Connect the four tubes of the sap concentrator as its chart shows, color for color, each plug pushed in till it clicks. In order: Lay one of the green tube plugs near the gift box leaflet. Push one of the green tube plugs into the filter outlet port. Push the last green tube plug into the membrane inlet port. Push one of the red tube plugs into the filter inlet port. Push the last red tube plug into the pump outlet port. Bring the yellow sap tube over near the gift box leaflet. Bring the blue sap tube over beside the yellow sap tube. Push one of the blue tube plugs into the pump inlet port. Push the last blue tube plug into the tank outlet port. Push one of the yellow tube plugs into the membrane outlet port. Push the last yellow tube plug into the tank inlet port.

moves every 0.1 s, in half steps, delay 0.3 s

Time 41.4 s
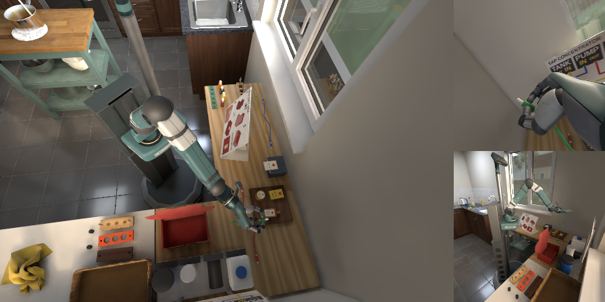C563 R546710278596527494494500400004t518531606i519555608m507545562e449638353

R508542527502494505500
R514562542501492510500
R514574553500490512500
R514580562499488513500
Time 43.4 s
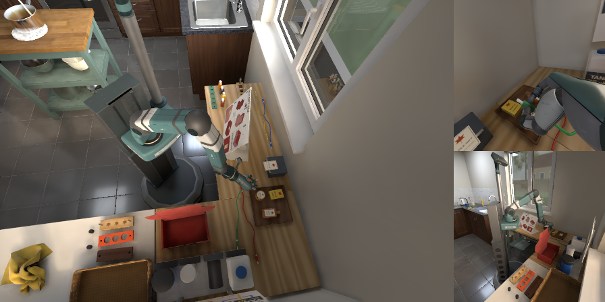C563 R553783343567568531543499409004t517531607i519555608m507545562e482667361

R503592557490478518500t500505497i501491495
R504586550490478518500t500506496i501490493
R504578543490480515500t500506496i502489493
R501562530491484511500
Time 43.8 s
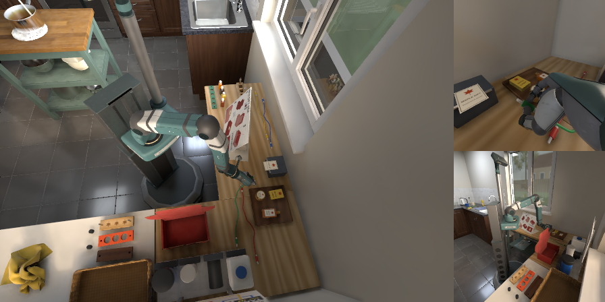C563 R553804355551578535557499418003t518532607i520555608m507545562e489681365

R501544519492488510500t500504497i502491495
R501524507t500501499i501497498
R499508502499498502500t500499500i500501500
Rt500496501i499503500
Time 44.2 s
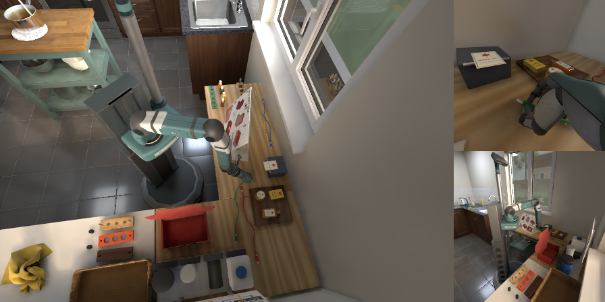C563 R553819364538585535568500427002t518533607i518556609m507545562e493691368

Rt499494501i499505500
Rt499490501i499511499m500499505
Ri499512499m500498507
R500500500t499494499i499506499m500499508
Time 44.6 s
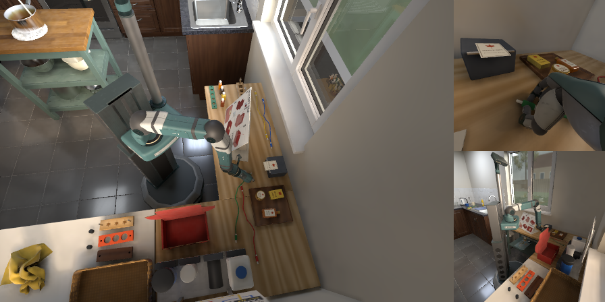C563 R553821364536587535570500428006t518530607i518558609m507545562e493692368

Ri499500500m500500506
Rt499498499i500498500m500500505
Rt499500499
Rt500502500m500500502
